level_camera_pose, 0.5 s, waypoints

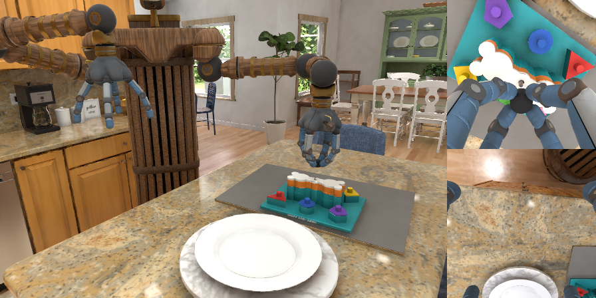R -351 190 968, 0 100 0, 98 0 20, 195, tips 0 -110 179, 109 0 179, 0 109 179, -109 0 179. L 302 361 972, -1 100 0, -72 0 -69, 24, tips 0 21 179, 22 0 178, 0 -23 179, -22 0 178. Base. Camera 543, -1 31 95, 100 3 0
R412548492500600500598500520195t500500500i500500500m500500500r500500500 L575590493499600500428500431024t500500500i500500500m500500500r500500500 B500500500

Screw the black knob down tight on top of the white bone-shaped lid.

L575596493500600500427500431010t500488494i484500491m500519490r517500491
